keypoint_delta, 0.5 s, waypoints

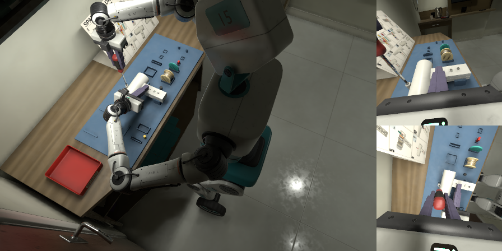R -308 862 722, 0 100 0, 92 0 -38, 29. L -208 1007 693, 41 44 80, 89 0 -46, 0. Base. Camera 1091, 0 90 44, 100 0 0

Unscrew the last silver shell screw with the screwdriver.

R499509500525500483475500518 L501502500499501498499501498 B500500500
